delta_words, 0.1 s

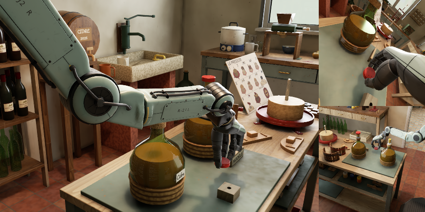R 206 468 897, 0 100 0, 57 -1 82, 39, tips 19 26 149, 31 85 150, 8 85 150, -14 50 69. Base. Camera 559, 0 31 95, 100 -1 0

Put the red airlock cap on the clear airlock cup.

R left 10 up 43 near 13 ccw 2 close 15t501515497i499492499m500492498r500500499 B500500500
